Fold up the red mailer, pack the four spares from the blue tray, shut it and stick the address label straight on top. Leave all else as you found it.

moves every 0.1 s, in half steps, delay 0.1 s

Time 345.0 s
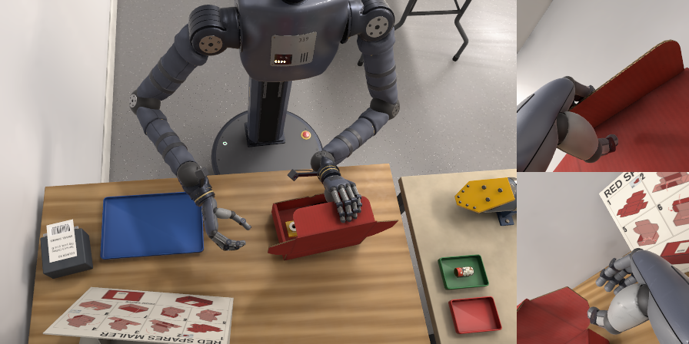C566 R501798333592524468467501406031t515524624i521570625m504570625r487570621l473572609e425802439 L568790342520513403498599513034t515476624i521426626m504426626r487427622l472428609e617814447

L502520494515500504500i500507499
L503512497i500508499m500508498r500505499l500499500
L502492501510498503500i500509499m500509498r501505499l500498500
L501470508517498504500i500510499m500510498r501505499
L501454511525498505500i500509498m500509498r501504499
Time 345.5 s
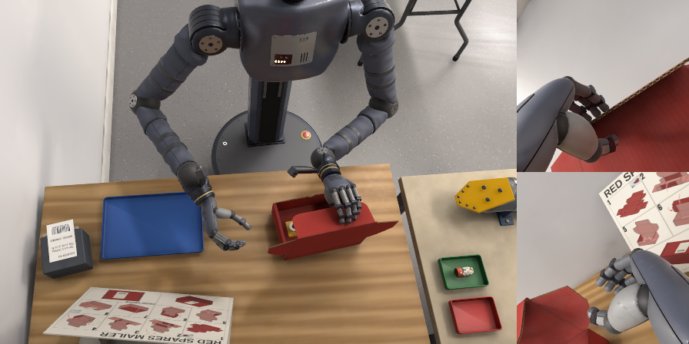C566 R501799333592524468467501406031t515524624i521570625m504570625r487570621l473572609e425802439 L568791342520523405496597523034t515476624i521427626m504427626r487429622l473429609e616815449

L498448514530500507500r500501500
L494444532530500507500m500502499r500498500e483502486
L490444552526500506500i500497501m500496501e483502486
L492454562519502508500i500495501m500495501e486504498
L498466558512504513500i500495501
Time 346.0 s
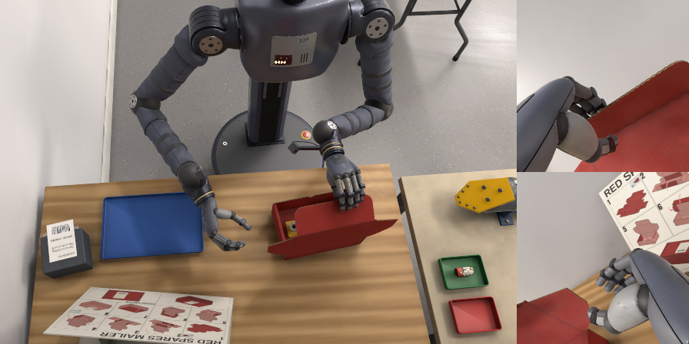C566 R501799332592524468467501406031t515524624i521570625m504570625r487570621l473572609e425802439 L566779350518547414490588546026t515476624i521435624m504435624r488430621l473428609e612816447

L513486540505506522500
L527504520500508531500
L533510510496510536500
L533510507496510536500
L532510509496508536500e535496545
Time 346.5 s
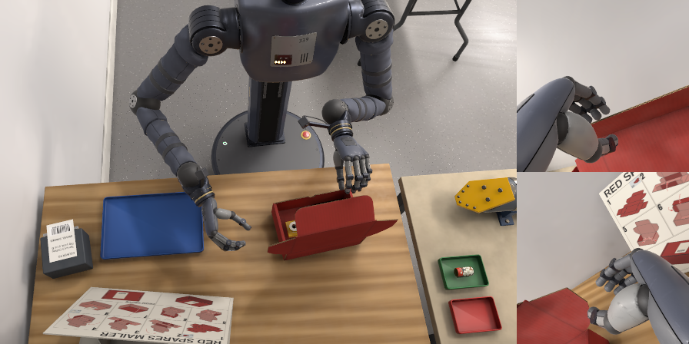C566 R501799332592524469467501406031t515524624i521570625m504570625r487570621l473572609e425802439 L570776359500553415474582551030t515476624i521430625m504431625r488430621l473428609e615817455

L532510509496508536500
L532512509497510534500
L532512509499510536500
L532512509497508537500
L531512510496508536500
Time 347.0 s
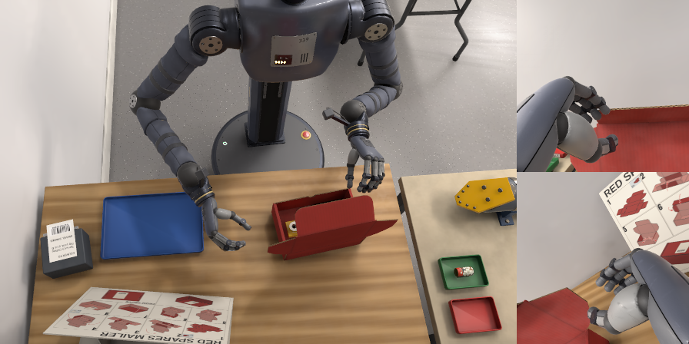C566 R501799333592524469467501406031t515524624i521570625m504570625r487570621l473572609e425802439 L577778362475547415453571553031t515476624i521430625m504431625r488430621l473428609e623816468

L531512510497510534500
L532512509497510534500
L532514509497508534500e508490546
L532514506497508534500
L537516503500508534500
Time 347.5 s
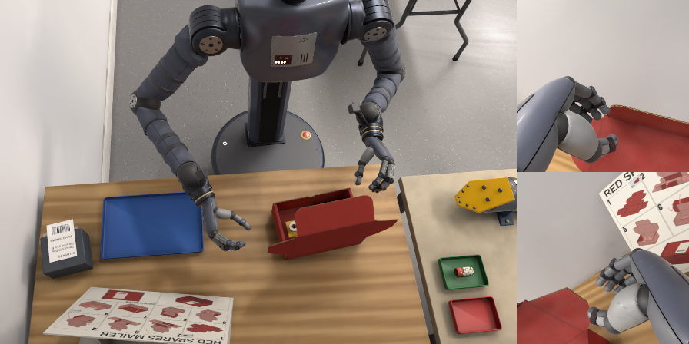C566 R501799333592524469467501406031t515524624i521570625m504570625r487570621l473572609e425802439 L585781365454532417436553556031t515476624i521430625m504431625r488430621l473428609e627813482

L544522498504508532500
L556528490511508530500
L568534485516508527500
L578538477522508524500
L584542472526508522500e601420483
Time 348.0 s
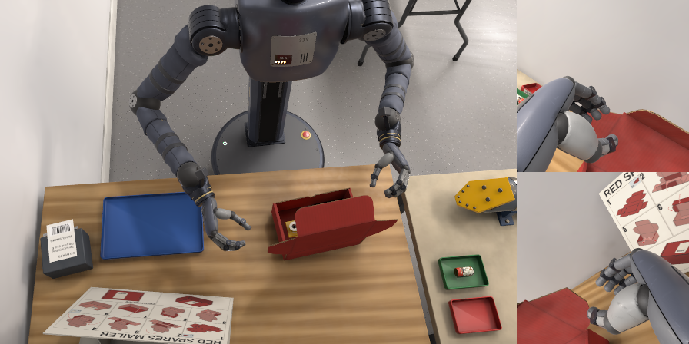C566 R501799333592524468467501406031t515524624i521570625m504570625r487570621l473572609e425802439 L598787363440521423429529564031t515476624i521430625m504431625r488430621l473428609e635807488

L590544469529508522500e602404476
L584542469528508519500
L552524482517504511500
L518508494
hold
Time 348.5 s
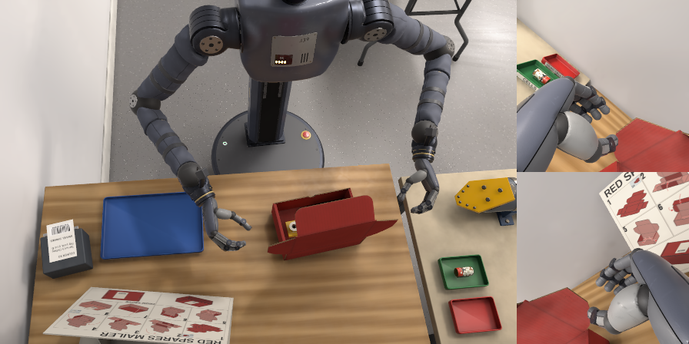C566 R501799332592524468467501406031t515524624i521570625m504570625r487570621l473572609e425802439 L619798356430525433431501572031t515476624i521430625m504430625r488430621l473428609e657786483

hold
hold
hold
hold
R500498500
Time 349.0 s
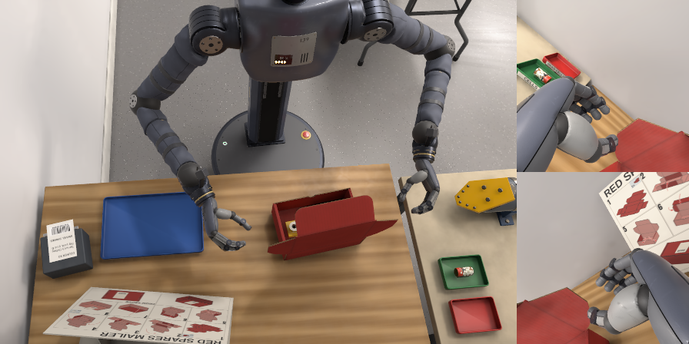C566 R501799333592524468467501406031t515524624i521570625m504570625r487570621l473572609e425802439 L619798356431526433431501572031t515476624i521430625m504430625r488430621l473428609e657786483

hold
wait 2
R541500480500496500500 L471500470500504500500
R579500462500492500500 L440500438500508500500
R589502463 L434502433
R580502476 L436504448502498501500
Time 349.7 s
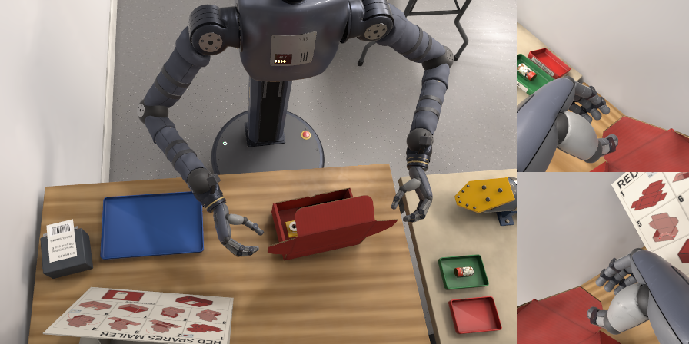C566 R512798328593524472471501404031t515524624i521570625m504570625r487570621l473572609e431804432 L610798348428525435433501574031t515476624i521430625m504430625r488430621l473428609e656789475

R569498493500504500500 L438498468500494500500
R558496502500510500500 L443496478500490500500e447550463
R550500503500514500500 L452498483501486498500e444550471
R544502501500516500500e585536520 L460502485501484498500
R527502505500524500500e582530530 L474500494500476500500
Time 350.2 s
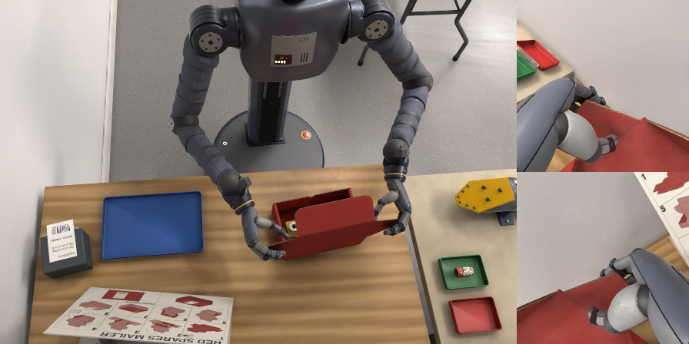C566 R529799326591524465464502407031t515524624i521570625m504570625r487570621l473573609e454815430 L596798340434526429427500568031t515476624i521430625m504430625r488430621l473428609e642803463

R511498509500532500500e581526540 L486498504500468500500
R501498511500536500500e579522543 L494498510500464500500
R498498512500538500500l500499500e574516539 L497500510499462502500
R499500510500538500500e568510534 L497502510499462502500
R501498511500538500500t500501500e565504529 L497500510500462500500
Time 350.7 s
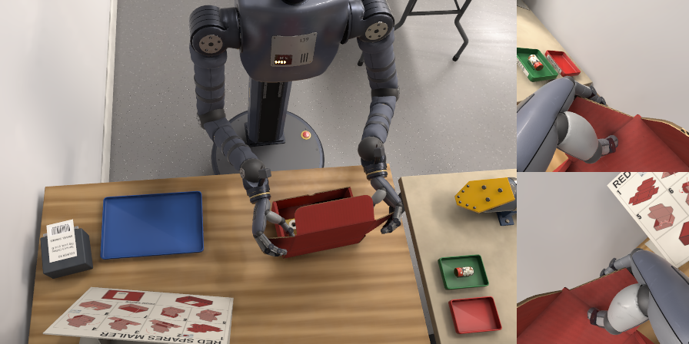C566 R531799327576525439437502422032t515523625i521570625m504570625r487570621l472573609e475821439 L594798340458526413410500543032t515477624i521430625m504430625r488430621l472427609e620817462

R501498511500538500500e557500522 L495500509500462500500l500501500e434516486
R502500513500538500500e546498513 L494500510500464500500e463506476
R505500515500530500500t501502500e532498506 L491502511500470500500l500502500e471502478
R510500519500522500500e514498502 L484502513500478500500t500498500e475502484
R516500524500512500500e497500497 L476500516502488501500e492500488
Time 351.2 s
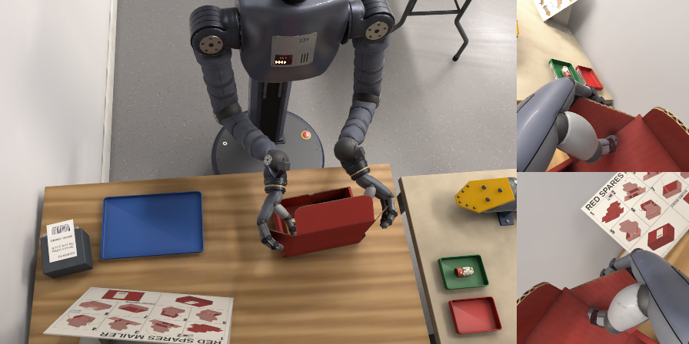C566 R530799329553524419416501445032t515523625i521570625m504570625r487570621l472573609e488822444 L594798343487525404401501514031t515477624i521430625m504430625r488430621l473427609e604821459

R521498528l501498500e485502496 L470500517e509496489
R522500527e478502492 L471500515500500500500e519494490
R522500524500498500500e473500488 L473500514500502500500t500501500e520494488
R517500520500496500500e476500488 L477500512500504500500e514496496
R517500517501494498500e481500492 L478500510500506500500r499500501e503500503
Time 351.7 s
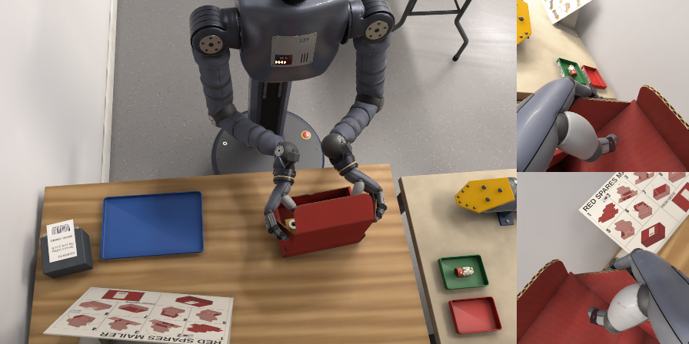C566 R535798336551524417415501448031t515524625i521570625m504571625r487571621l472573609e484822443 L587798347490526404401501511031t515476624i521430625m504430625r488429621l472427609e607820456

R518500516501490498500e481500492 L476500506500508500500m500501500e500500503
R521500512500488500500e481498489 L476500503499510502500r500502500
R518500507m500496500r500498500l500501500e488498492 Li500505500m500504500l500499500
R510500503i500493499m500495499 L490500499502504501500i500507499m500505499
Ri500491499m500494499 Li499509499m500506499
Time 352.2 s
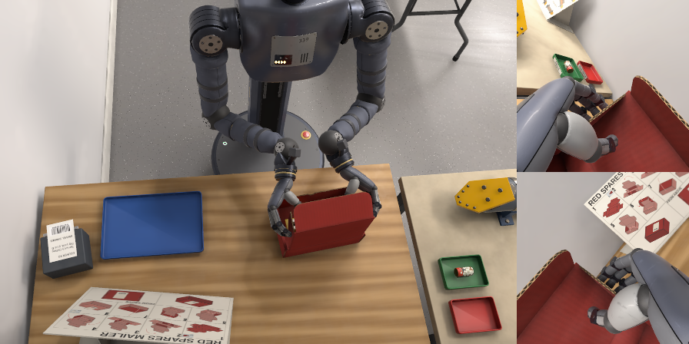C566 R538798339555524420418501443036t515524625i521576626m504574626r487570621l473572609e479821440 L583798348485525404401500515036t515476624i521424626m504426626r488430622l473428609e608820457

Ri500490499m501493499 L494500498500504500500i499510498m500507498
Ri500489499m501492499 Li499511498m501508498
Ri500489498m501492498 Li500512498m501508498
Ri499489498m500492498 L493500499m501508498
Ri499489497m500492497 Li500512498
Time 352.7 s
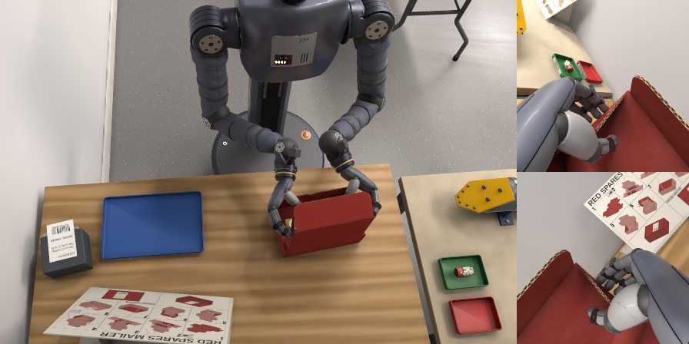C566 R537799339555524420417501444033t515524625i521573626m504572626r487570622l473572609e479821440 L583798348485526405401500516034t515476624i521427626m504428626r488430622l473428609e608820456

Ri499489497
Ri500489497m501492497 Li500512498m500507497
Ri500489498
Ri500489498 Li500512498
Lm500503499
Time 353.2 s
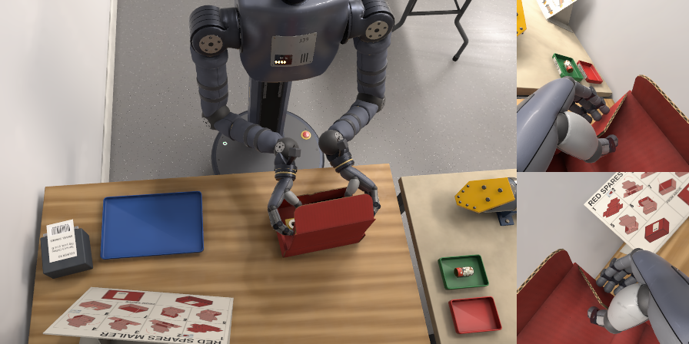C566 R538798339555524420418501443029t515524625i521569625m505567624r487570622l473572609e479821440 L583798348485526405401500516029t515476624i521431626m504434624r488430622l473428609e608820457

Rm500498500 Lm500501500
Rm499500501 Lm500496502
Ri500494499m499501501 Li500508498m500495502
R497502500500496500500t500492500i500503500m499508501r500508500l500507500e482500493 L504502501500504500500t500508500i501499499m500487502r500492500l500492500
R484502500500494500500t500489500i501508500m500515501r500511500l500509500e462498489 L517502504500508500500t500510500i501493499m500487501r500489500l500489500
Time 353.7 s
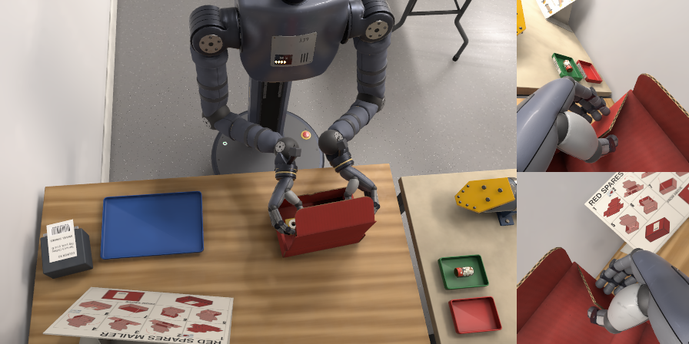C566 R538798339556524420418501443027t515524625i521567625m504565625r487570622l473572609e479821440 L582798348484525405401500516029t515477624i521433625m504432625r488430622l473427609e608820456

R472502499500492500500i501511500l500508500e453496494 L528500508500512500500i501490499m500490500l500491500
R466500500500490500500i500510500l500505500 L531500510500514500500i500490500
R458500512500486500500i500507500 L535500524500516500500i500493500r500499500
R448502530500478500500i500503500 L539502546501524498500i499496501
R439500540500470500500 L542498562501530498500
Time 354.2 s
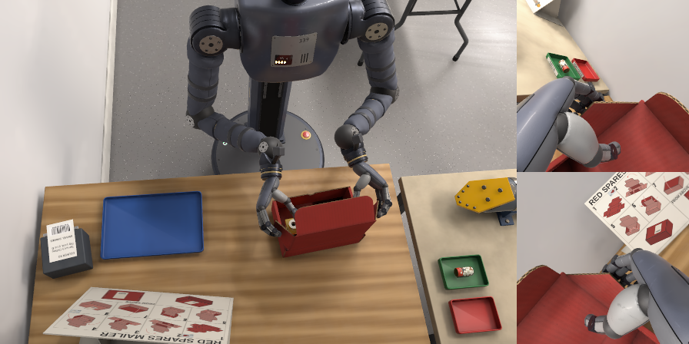C566 R529799341563524427424501435052t515513625i521580625m504580625r487581622l473583609e466821440 L590798353472526407404500529051t515486624i522421625m504420625r488419622l473417609e619817463

R438498542499464502500e354454520 L542496562498534499500e620424581
R446496517496456505500e346428495 L545498536497542495500e628398562
R454498477491448508500e353402459 L552498494493552489500e623378528
R463496448487442510500 L554496464492558485500e595390502
R472496437485440511500 L550494453492558485500e565414482
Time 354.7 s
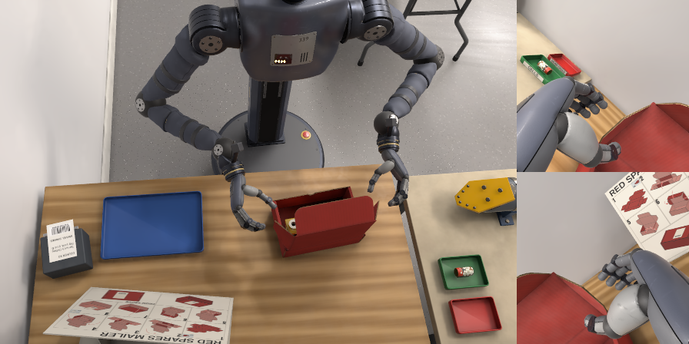C566 R516798345587525457456495410052t515513625i521580625m504580625r487581622l473583609e429805441 L601798361439526425424507564052t515487624i521420625m504420625r488419622l473417609e651794480

R478494439487446510500 L542494454490554487500
R486494446488454508500 L532492456492548488500
R495496451489458507500 L522494458492542491500
R500496453489458507500 L516496456492542491500
R511496457488456508500 L504496456492544488500
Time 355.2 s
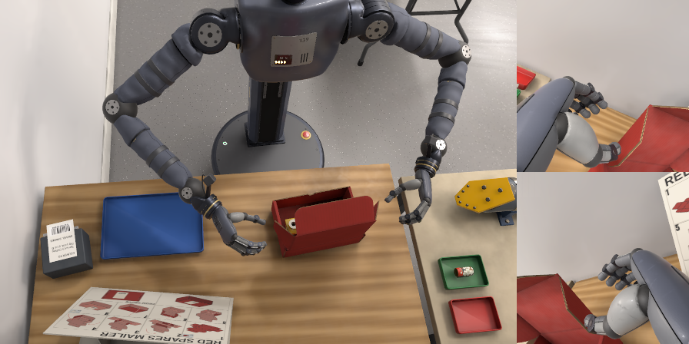C566 R513797332596528497502482402052t515513625i521580625m504580625r487581622l473583609e414776418 L609796351414530458463519591052t515487624i521420625m504420625r488419622l473417609e663777470

R528496464489456509500 L485494456492542488500
R546496476491460511500 L466494460495540488500
R555492494492466509500 L452492473496534489500
R556488508495474506500 L445488487498526493500
R551490520496482505500 L445490500500518494500
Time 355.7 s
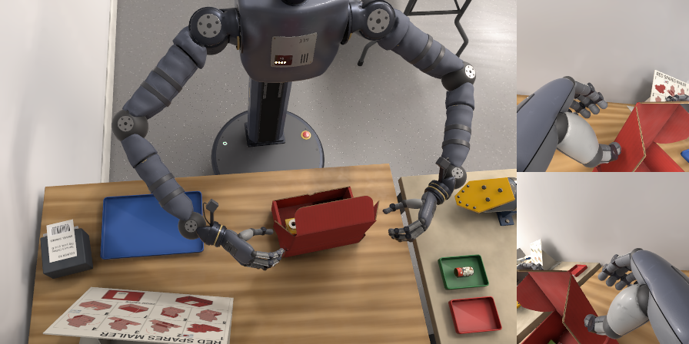C566 R523796327589536528539476411052t515513625i521580625m504580625r487581622l473583609e426765397 L601795342408537489500526596052t515487624i521420625m504420625r488419622l473417609e661774449

R546492526497490503500 L447492507498510496500
R543496526 L451496508
R536498523500498500500 L457498508500502500500
R521500515 L475498505
hold
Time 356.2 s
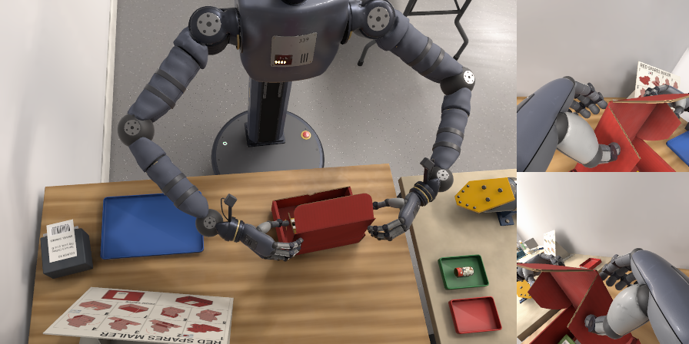C566 R534795333586539534546475415052t514513625i521580625m504580625r487581622l473583609e430764393 L589794344408539496508527596052t514487624i521420625m504420625r488419622l473417609e659774443

Lt502500500
Rt501500500 Lt502500501
R499500504 L499502504
R497504519496502499500t502500500 L494506519496498499500t502500501
R496508533491502498500 L490510533491500498500t502500500e503518531
R492514540487500497500 L489512538487500497500
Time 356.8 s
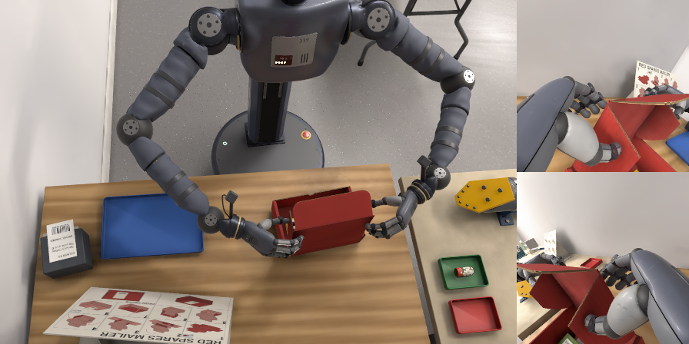C566 R534795336586539533545473415052t515513624i521580625m504580625r487581622l473583609e429765394 L588795346408540495507529596052t515487625i521420625m504420625r488419622l473417609e659774445

R492516538484500497500 L490518536484500497500
R493522536483500496500t501501500 L491522535481500497500
R494526535480500496500i499498501 L493526533481500497500
R494530532478500495500i499497501 L493528530477500496500
R495530530475500495500 L493528530474500496500
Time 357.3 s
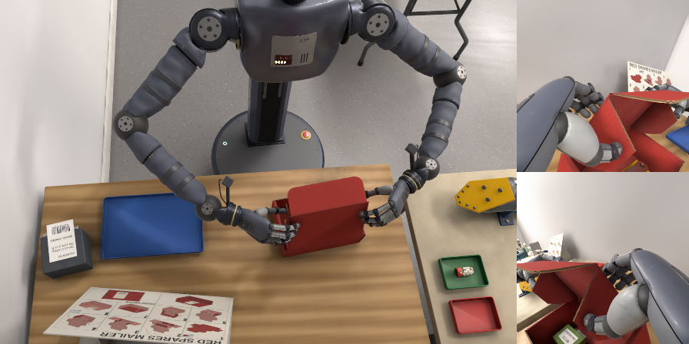C566 R532801345587541526544458420053t516514624i521583626m504581625r487581622l473583609e424773403 L586801356410542488509544590052t516487625i521420625m504420625r488419622l473417609e658782455

R495532530471500494500i500496500 L494530529473500495500t499499500
R495532530468500494500t499500500i500496500 L494530526468500494500
R495534527468500494500i500495499 L494530526467500493500
R495532525467500493500e514554539 L495530525467500493500t499499499
R496532523467500493500i499495499 L495528522465500494500
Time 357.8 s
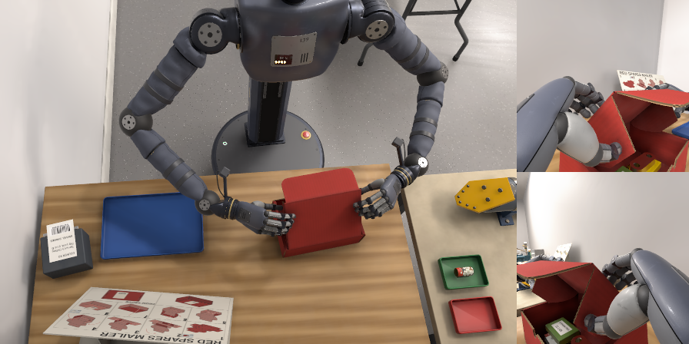C566 R530809352590542514541435436053t515513624i521582626m504581625r487581622l473583609e424785412 L584809363412542476512567573052t515487625i521420625m504420625r488419622l473417609e652794464

R496528520470500493500 L494526519470500495500
R498518512483500496500 L497514510481500497500
R500508506 L500504503
Rt501501499i500495499m500499499 L500500500t500499501
hold
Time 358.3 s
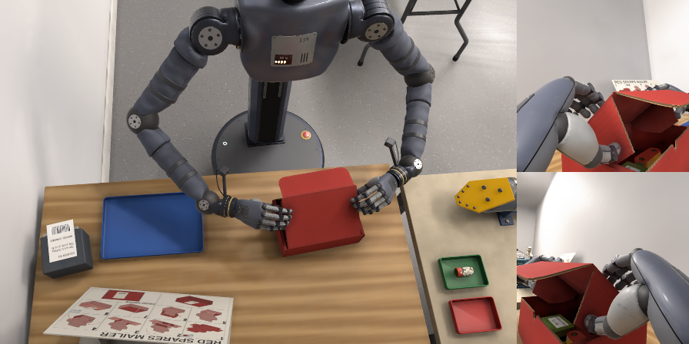C566 R530813355591540507538423448053t514513624i520581625m504581625r487581622l473583609e427793419 L584813366414539469514579560052t515487624i521420625m504420625r488419622l473417609e644802469

Rt501495499i500501500m500505499r500505500l500506500 L504498501t500502501i500497500m500497500r500497500l500497500
R496502502t501489500i500508501m500512500r500510500l500508499 L526490501503500500500t501503500
R492504504t501487500i501510501 L544482501506496502500m500497500
R493504505t501489500i501508500m500506500l500504499 L544470501515482507500
R493504505t501492500i501504500m500501500l500503499 L531458500527468512500
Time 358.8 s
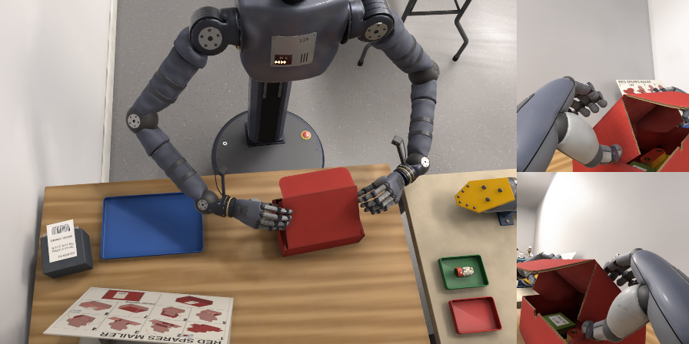C566 R529814355591540507538423448071t516504624i521590626m504591625r487590622l473590609e426793419 L590810366414539467511577563058t515490624i521417625m504417625r488417622l472414609e647799470

R492506506t500492500l500501500 L521450500534458516500
R492508506l500501500 L518444497537452518500
R492510506t498492499i500498500l500501500 L514444496540450518500
R490510505t497491499i500497500m500498501 L504446495536454513500
R492510504t497500500i499498501r500497500l500498501 L470456495525468495500
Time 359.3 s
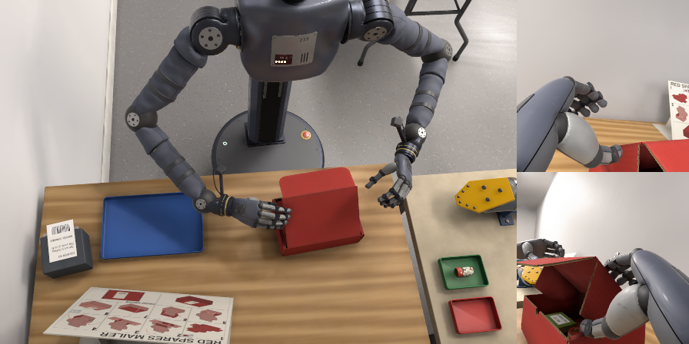C566 R527814357591540507537423448073t518506625i521595625m504593625r487591622l472592608e425793420 L596796364426541447470550581058t515490624i521417625m504417625r488416622l472414609e655789481

Rt498505500i499495501m500497500 L434466497515486476500
Rt498505500 L411476500508498460500
Rt498504500l500498500 L402484504506504450500
Ri500495500m500496500l500498500 L404494511504508443500e475516390
Rt499500500i500496500l500498500 L409500514503510437500e459524384
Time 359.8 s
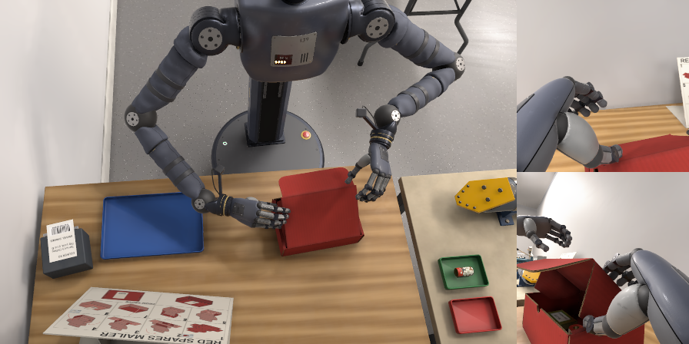C566 R527815357591540507538423448066t516512625i521593626m504591625r487589622l473588610e425793421 L576789365447567447479550584059t515490624i521417625m504417625r488416622l472414609e660783463

Rt499498500i500497500m500497500 L411504519506510434500e437530376
Rt499497500i500499500 L412508520506510437500
Rt499496500m500499500 L419516518506508447500
L429522516504506461500
L440526512503504479500
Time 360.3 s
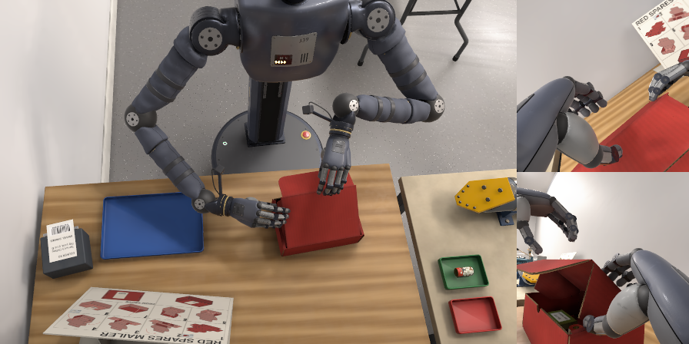C566 R527815357591540507538423448064t516512625i521591626m504590625r487588622l473584611e425793421 L554793370486587454513548587059t515490624i521417625m504417625r488416622l472414609e641790432

Rt499495500 L453528510e451522477
L474518506e477512491
Ri500499500
L500502500500500500500
hold
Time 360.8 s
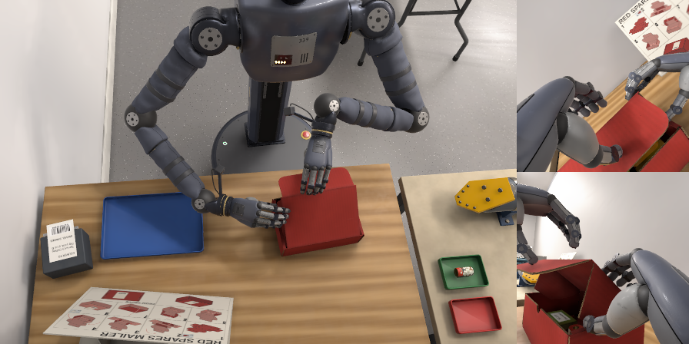C566 R527815357591540507538423448065t516511625i521591626m504590625r487588622l473584611e425793421 L546797372491588454517547587059t515490624i521417625m504417625r488416622l472414609e630795425

hold
Ri500500499 L502514491497500500500
L504530483496502502500
L504538480493502502500
Ri500500501 L504536480493500502500t499499500
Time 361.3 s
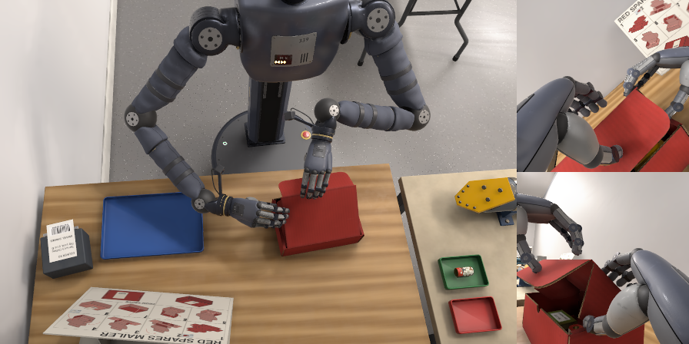C566 R527815357591540507538423448065t516511625i521592625m504590625r487588622l473584611e425793421 L546802369490587453518549586059t516491624i521417625m504417625r488416622l472414609e632796427

L504532477500500500500
R500502500t499492500i500499501m500501500r500503500l499509497 L504528474506500500500
Rt499490499i500499500 L503522471513500498500t499498500
Rt499488499 L503520471517500496500e495484475
Rt499487499 L503522479513500498500t499497500
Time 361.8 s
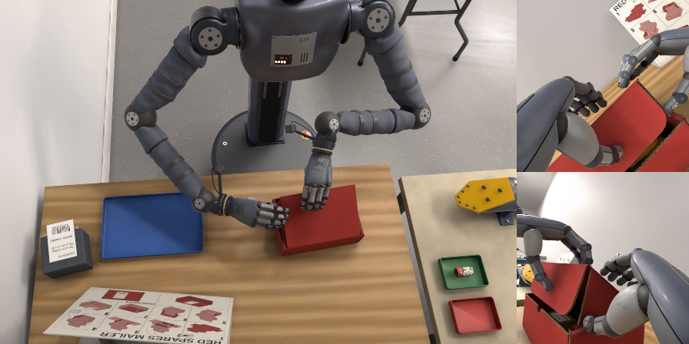C566 R527815357591540507538423448065t516510625i521591626m504590625r487590622l473588609e425793421 L547809363491590457518544588060t516492624i521417625m504417625r488416622l472414609e633796429

Rt499486499 L502526488501500498500
Rt498485498 L502526501487500502500
Rt498485498 L501528514475500505500t498496500
Rt498484498 L500528521471500507500t498495500
Rt497484498 L500526521474500506500i500502500
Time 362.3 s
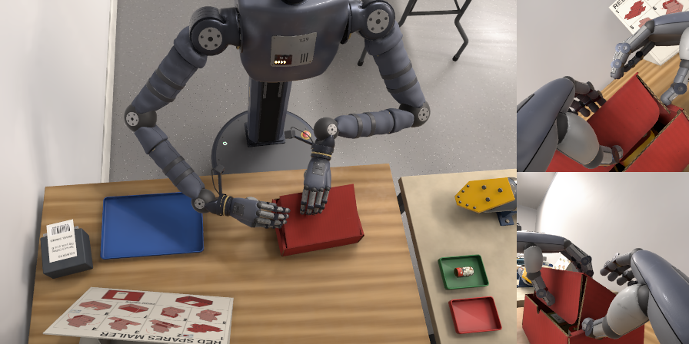C566 R527814357591540507537423448068t516508624i521591625m504590625r487591622l473589609e425793421 L548815363490586450517551584061t515491624i521414625m504416625r488416622l472414609e633798432

Rt497483498 L501516511485500503500i500503500
L499508504494500500500i500504500
Rt497482497 Li500505500
Lt499499500i500506500m500502500
Rt497481497 L500502500501500498500t499504500i500502500m500497500r500495500l500495500
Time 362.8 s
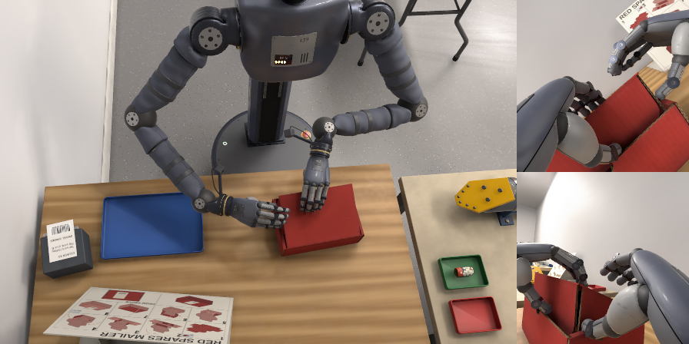C566 R527814357592540507537423448069t516506625i521591625m504590625r487591622l473589609e425793421 L548817365488580442516559579059t515488624i521413625m504415625r488416622l472414609e634802439

Rt497481497 L498500499514500496500t499515500i500493500m500487500r500487500l500490497
Rt497482496 L497498497526500494500t499520500i500491501m500482500r500487500l500489496e494480464
L497496497532502493500t499522499i500490501m500488500r500490500l500491497
Rt495484496 L497494500535502493500t498519497i500493500m500496500r500495500
R499508502499502502500t493484496 L499492502535500493500t498515496i500497499m500502500
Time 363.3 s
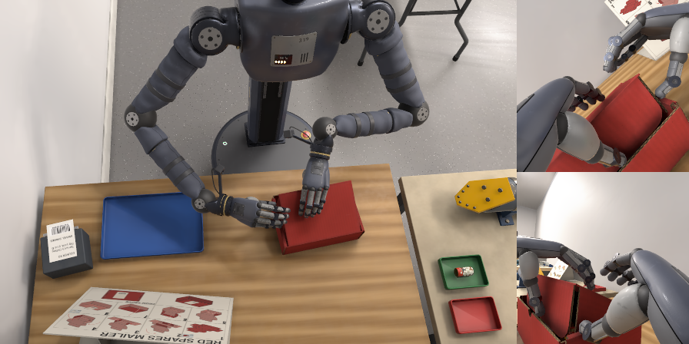C566 R527814357592540507537423448072t519504624i521591625m504590625r487591622l473589609e425793421 L547817365491590458518543588085t515501626i521403626m504400625r488402622l472402605e633798433

Rt493488497 L497494503535500493500t499514496
Rt492485497 L497496503532502493500t500496501i500501500m500501500r500504500l500502501
Rt492488497 L496498502526502494500t501487503i500505502l500503502
Rt491486497 L498504506522500495500
Rt491489497 L498508509520500496500t501492502
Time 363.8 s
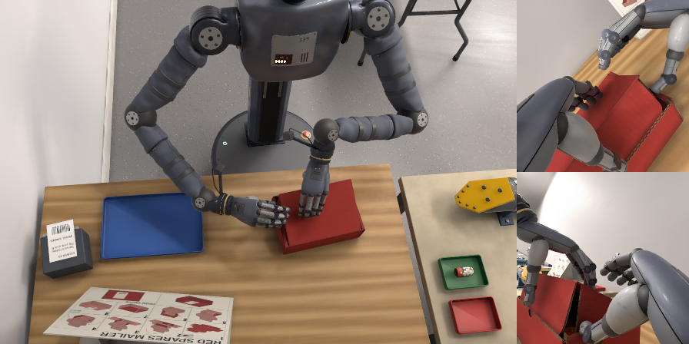C566 R527814357592540506537423448073t518503623i521591625m504590625r487591622l473590609e425793421 L547816366496599484520517597090t515504625i520398625m504400625r488404622l472402606e629794423

Rt490486497 L498510509520500496500t500495501i500506501m500502500r500496500l500497499
Rt490489498 L498512512520500496500t500496500i500507501m500503500e492492485
Rt489486497 L498516514517502496500t500495500i500507501m500504500
Rt490489498 L497522513517502496500t500496500i500506501
Rt489487497 L498524509t500509498i501499499m501502500
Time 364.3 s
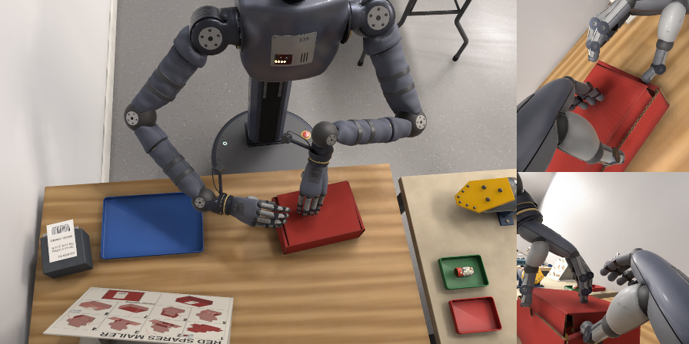C566 R527814357592540507537423448073t517503623i521591625m504590625r487591622l473590609e425793421 L547818370500600500521501598079t515496626i520403626m503400625r487401622l472401605e626792419

Rt489489497 L499522504506500500500i501497499
Rt488487497 L500514503
R498510496t489489497 Lm501502501
Rt488487497 Lt500501500
Rt488489497 Lm501504501
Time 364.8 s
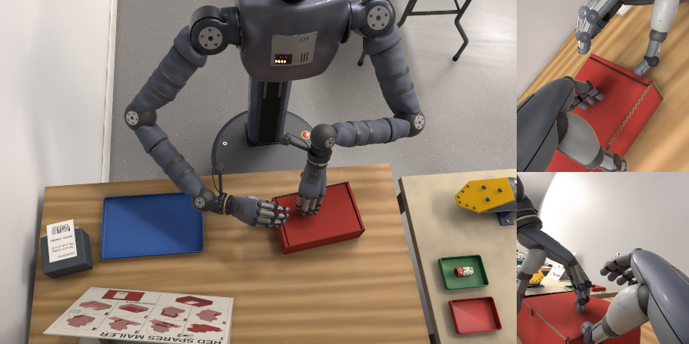C566 R527814357592540507537423448072t517503622i521591625m504590625r487591622l473590609e425793421 L547821371500600503520497598090t515505624i521401625m504399625r487401622l472401605e626793420

Rt488487497
Rt489490497
R500508497t494498500i500496500m500496500r500496500l499497500 L500502500m501504501
R495504496t498509502i500488500m500488500r500488500l499489500 L499480504503496500500m501505501
R488496495t500510502m500488500r500488500 L502458507500494500500
R487486494t501509501i500489500m500488500r500488500l500493499 L517450501497502500500m499500500
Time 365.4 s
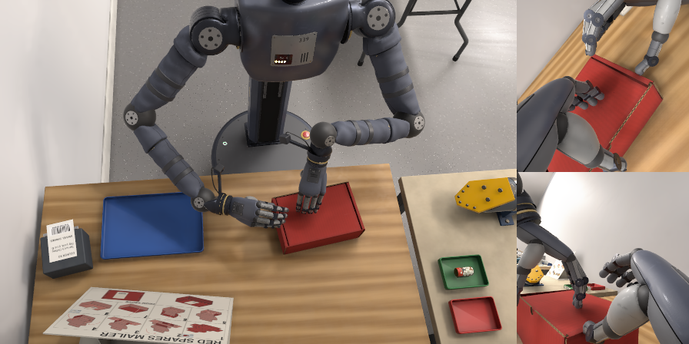C566 R526814357591541506538424448062t513506624i521584626m504583625r487584622l473582611e424793421 L547818372500600503519496598088t515505624i521401625m505404626r487401622l472401605e625793419

R483480496t502507500i500489500m500489500r500489500l500493499 L538456496496512502500m499498499
R457470492t501509500i500495500m500495500r500495500l500495500 L565470485493524505500
R429462487499502502500t500510500i500494500m500495500r500495500l500495500 L589482476491534508500m500498500
R413468491497508503500t500503500 L598488471489538507500
R404482502496514507500t501508499i500492499m500495499 L598488471489538507500
